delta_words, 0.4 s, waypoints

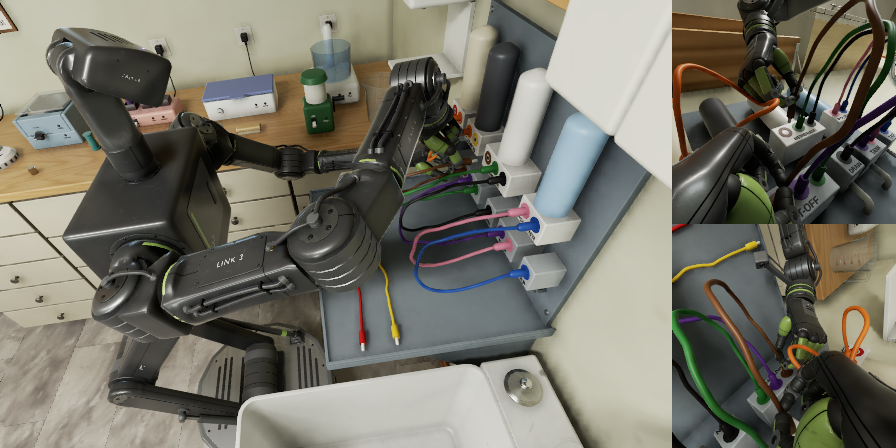R 195 452 576, 63 74 -25, -11 40 91, 0, tips 18 36 106, 19 52 108, 6 45 63, -11 43 56, -22 42 51. L 225 539 657, 76 23 -60, -2 94 33, 0, tips 19 -36 104, 20 -50 106, 7 -45 63, -10 -43 56, -22 -42 51. Base. Camera 676, -7 72 69, 100 9 0

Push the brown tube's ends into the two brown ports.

R right 4 down 2 away 1 tipaway 0 open 1t501510495i502491494m500500500r500500500l501500500 L left 5 down 2 away 1 tipaway 0t501479489i504517488m500500500r500500500l500500500 B501500500
